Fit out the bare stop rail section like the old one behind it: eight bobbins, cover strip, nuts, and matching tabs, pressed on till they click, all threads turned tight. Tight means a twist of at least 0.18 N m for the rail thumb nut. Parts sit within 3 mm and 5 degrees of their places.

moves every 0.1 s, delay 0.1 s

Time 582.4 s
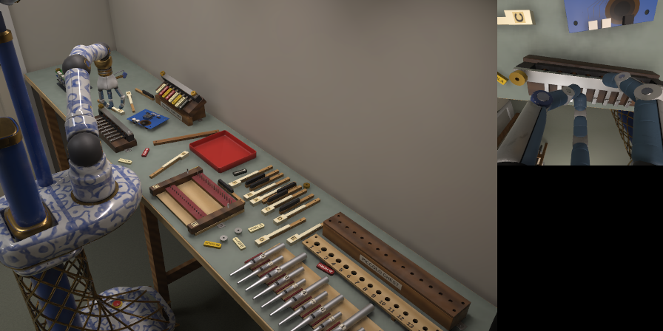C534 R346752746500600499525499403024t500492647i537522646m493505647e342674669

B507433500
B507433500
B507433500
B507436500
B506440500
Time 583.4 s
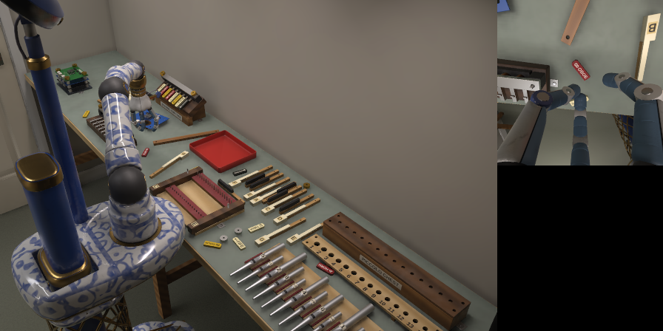C534 R389752698500600500525500403024t500492647i537522646m493505647e386674620

B502486500
hold
hold
hold
hold
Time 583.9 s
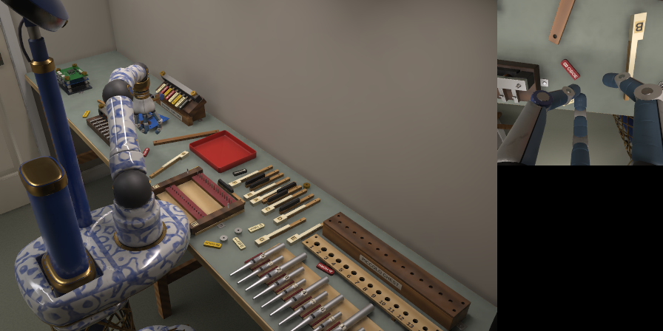C534 R392752695500600499525500403024t500492647i537522646m493505647e391674615

hold
hold
R510500496500495500500
R522501491500489500500
R535501486501484499500
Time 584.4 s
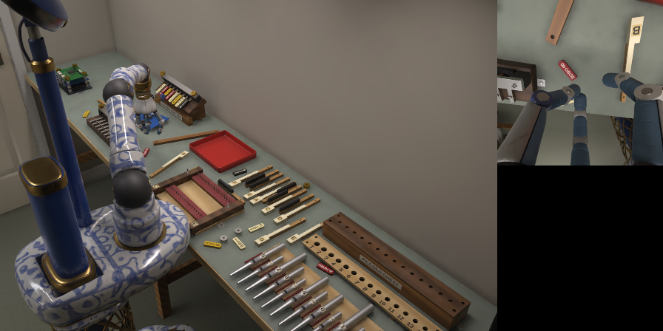C534 R395752693500600499531499405024t500492647i537522646m493505647e391673615

R544502482501479499500
R548502479500476499500
R550502479500476498500
R550502479500475498500
R551501479500475498500
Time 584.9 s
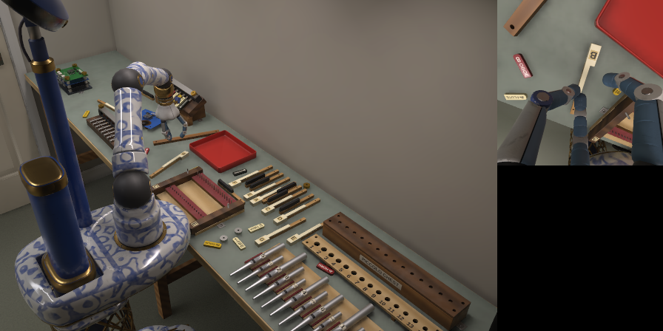C534 R420754683502600501566500425024t500492647i537522646m493505647e401662609

R551502479500475498500
R551502479500475498500
R551502479499475498500
R551502480499476498500
R550503480499475498500
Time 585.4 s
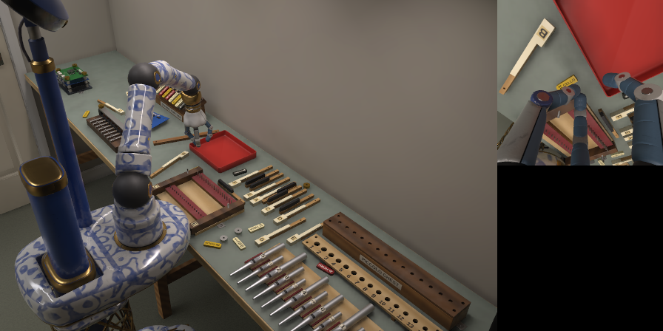C534 R448755671505600502593497464024t500492647i537522646m493505647e416655603

R551502479500475498500
R550502479499476498500
R551503479499475498500
R551503479499475498500
R551503479499475497500
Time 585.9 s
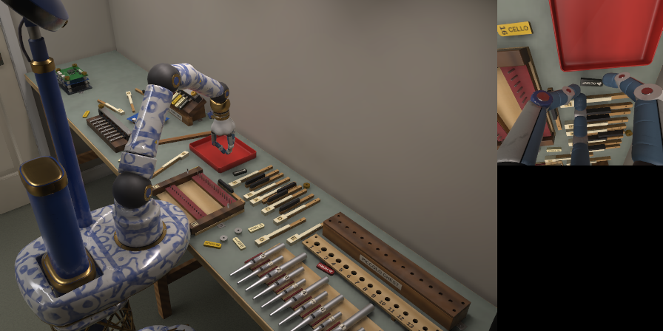C534 R476757659506600504599493510024t500492647i537522646m493505647e432654598

R551503480499475497500
R551502480499475497500
R550502479499476497500
R550502479499476497500
R550503480498475497500
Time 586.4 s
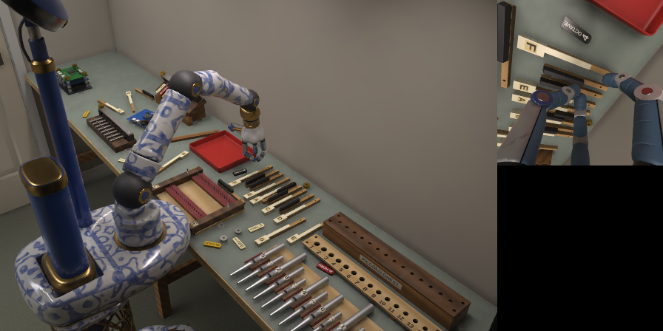C534 R504758647509599505583489554024t500492647i537522646m493505647e448656592

R551503479498475497500
R551503479499476497500
R549503480499477497500
R547505481498477497500
R545506482498478497500
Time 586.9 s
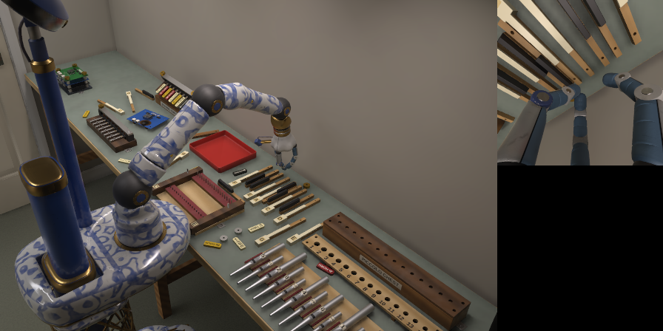C534 R531760635511599507550488586024t500492647i537522646m493505647e465665585

R541509484499480497500
R536512485499483497500
R525515489499488497500
R513516495500494498500
R504510499500497499500
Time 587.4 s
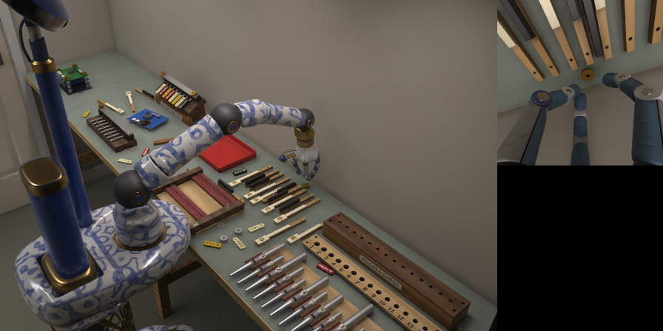C534 R550766628513599508521490597024t500492647i537522646m493505647e477678580

R501503500
R500500500
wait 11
Ri499499500
hold
hold
hold
hold
hold
hold
hold
hold
R502510501
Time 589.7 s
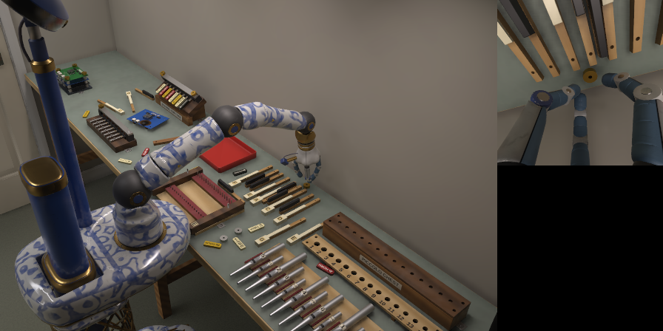C534 R550768627513599508519489598023t500492647i536521646m493505647e478680580

R503519502
R504520503
R503516502
R502512501500501499500
R501509501
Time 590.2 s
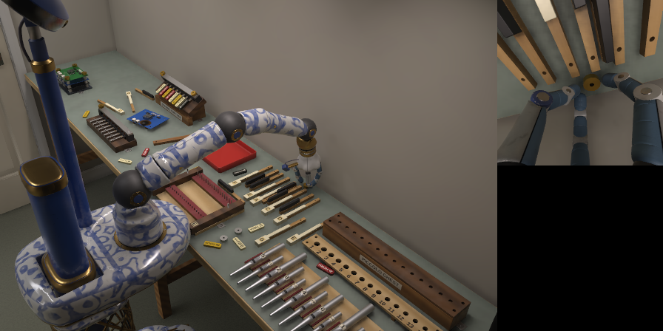C534 R552776628513599508519490598023t500492647i536521646m493505647e480686581

R500505501
hold
R500501500
Ri499500501
Ri492496501
R500501500500500500500i494497502
hold
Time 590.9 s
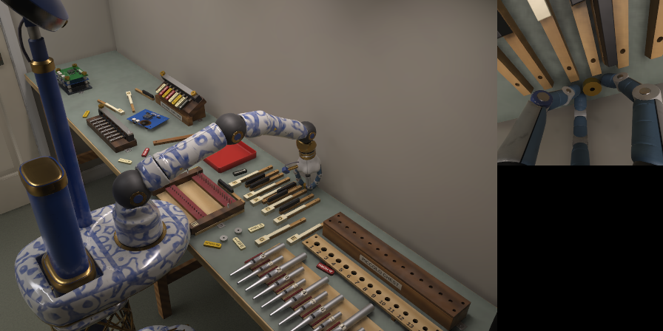C534 R552778629514599508520489597022t500492647i535520647m493505647e480688582

hold
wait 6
R500502500
hold
R500502500
hold
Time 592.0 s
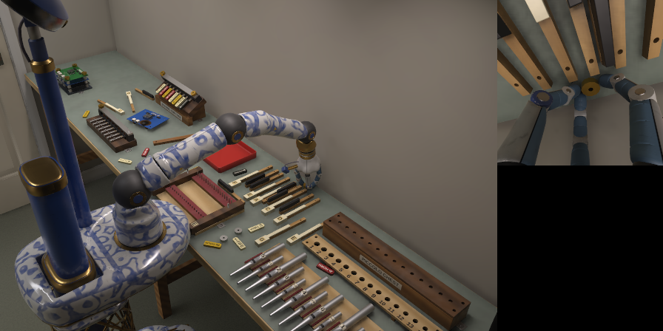C534 R552778629513599509520489597021t500492647i533519648m493505647e480687582

hold
Ri489494499
Ri490495499
Ri491495499
Rm501499499
Rt500501499
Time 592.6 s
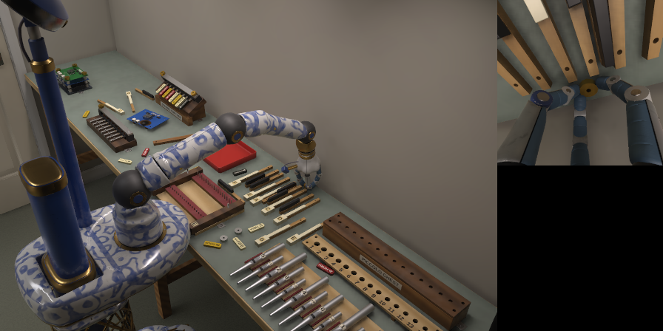C534 R551778629513599508520489597017t500491647i528517648m492504647e480687582

Rt500502499m502499499
Rm503499498
Rt500503498m504499498
hold
hold
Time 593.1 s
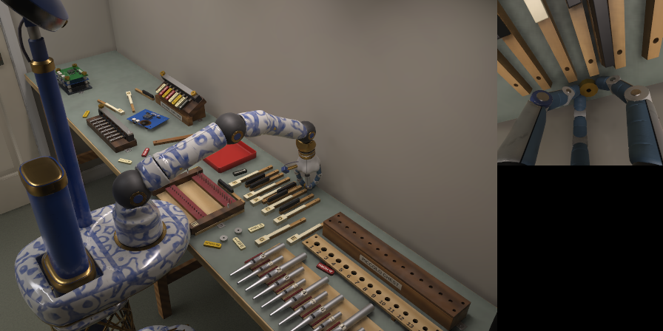C534 R551778629513599508520489597016t500492646i528517648m493504646e480687582

R500491500
R498480500499499500500
R490473501499495500500t500500501i494496498m500499500
R483470503499492500500t500500502i493496499m500499501
R474472505498488500500t500500502i492496499m501499501
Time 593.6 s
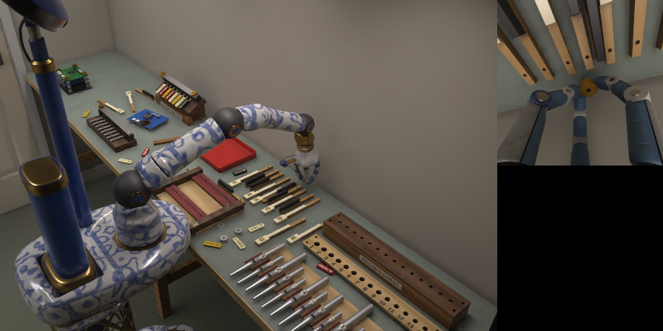C534 R549770630513599508515490598017t500491647i527516648m492504647e478682581

R467478507498484501500t500502501i492496499
R460483508498481501500t500504498m504500498
R456487508497479502500t500506496i492495498m506501497
R454491509497478502500
R452494509497477502500
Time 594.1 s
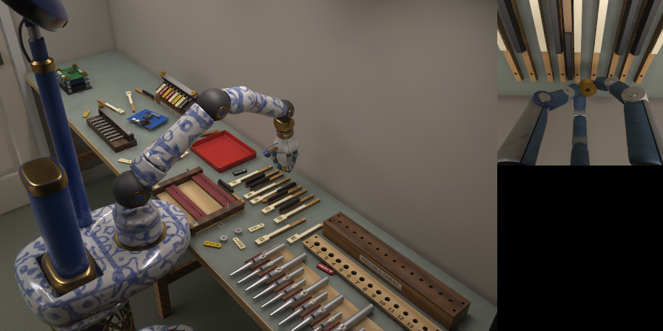C534 R528760634509599508482494598016t500492647i526516649m493504647e469665579

R449496509498476502500t500500499m501499499
R448497510498475502500
R449497510498475502500m501498498
R449497510498475502500t500502498m503499498
R448497510499476502500t500504498i492495498m504500498
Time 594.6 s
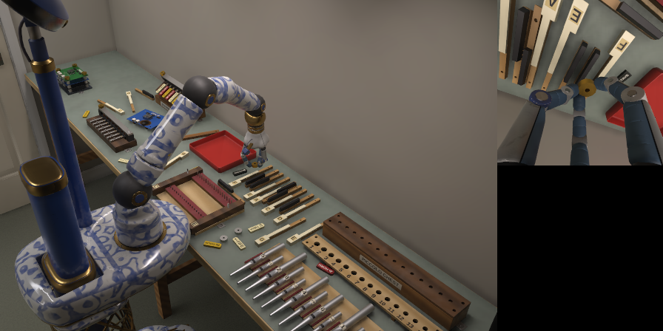C534 R500758640504600507439497580017t500490647i525516649m492503646e460655577

R449497510499476502500t500506497i491495498m505501498
R450497509499476502500
R449498510500475503500
R449497510500475503500
R450497509500476502500
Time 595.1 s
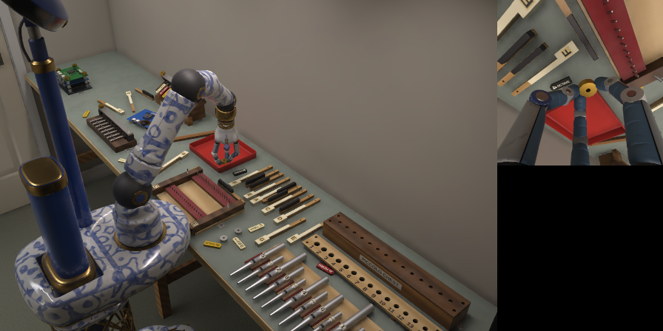C534 R472756646498600506410495543016t500492646i526517650m493504646e452649578

R449497509501476502500
R449497510501476503500
R449497510501476503500
R450498510502476502500
R452497509502477502500
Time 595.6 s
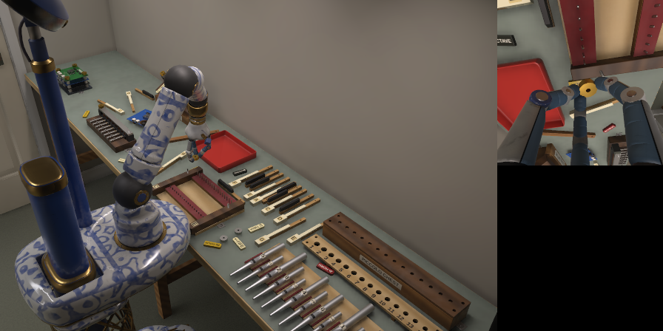C534 R443755652491600505400492498016t500492646i526517650m493504646e447648580

R457497508502479502500
R467498506502484502500
R477499504501489502500
R489499502
hold
